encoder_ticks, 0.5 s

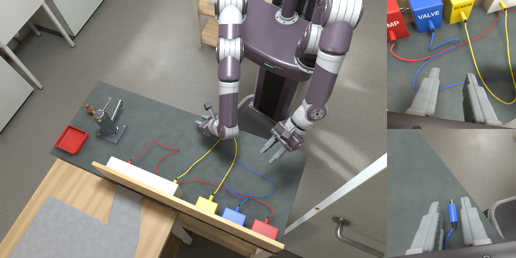R joints -37 62 42 34 149 -80 151, 430 -47 46, -10 -71 -70, -99 14 1, 27. L joints 28 -19 78 93 99 27 45, 435 277 190, 64 -17 -75, -25 -97 0, 34. Torso joints 804. Base. Camera 828 396 1163, -28 -36 -89, -66 75 -9
1624,2750,2528,2436,3749,1143,3765,27,2370,1835,2932,3102,3171,2357,2565,34,804,0,0,2048

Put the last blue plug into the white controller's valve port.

1627,2819,2499,2401,3751,1148,3774,26,2370,1835,2932,3102,3171,2357,2565,34,804,0,0,2048
